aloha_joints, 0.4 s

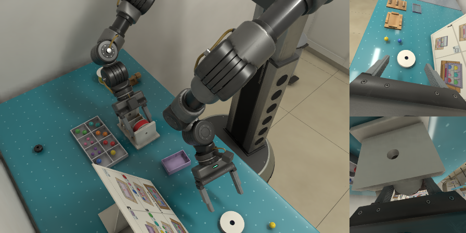R joints 48 -1 -63 33 -57 1 3, 521 53 835, -8 67 -74, -99 -12 0, 71. L joints 73 12 -148 78 -75 -18 82, 438 431 868, 0 75 -67, 100 0 0, 94. Torso joints 916. Base. Camera 752 677 1692, -32 -55 -77, -86 51 0
[1.271, 0.207, -2.579, 1.360, -1.318, -0.306, 1.436, 0.85, 0.829, -0.011, -1.096, 0.575, -0.995, 0.022, 0.055, 0.64, 0.916, 0.000, 0.000, 0.000]

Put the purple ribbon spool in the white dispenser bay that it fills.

[1.136, 0.276, -2.472, 1.152, -1.275, -0.417, 1.253, 0.85, 0.830, -0.012, -1.097, 0.571, -0.995, 0.025, 0.054, 0.55, 0.916, 0.000, 0.000, 0.000]
